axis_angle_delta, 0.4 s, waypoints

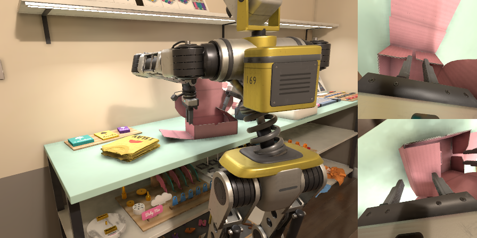R 489 -145 108, 0 41 -91, 0 91 41, 70. L 498 79 77, 8 -1 -100, 100 -1 8, 28. Base. Camera -636 446 387, 94 -26 -24, -27 -96 -4

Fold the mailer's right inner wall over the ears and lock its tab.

right position: 0.1 1.7 -3.5; rotation: -1.00 0.07 -0.01 8.5; gripper: 6.1
left position: 0.0 0.2 -0.9; rotation: 0.36 0.93 0.00 0.7; gripper: 2.9
base: 0.0 0.0 0.0
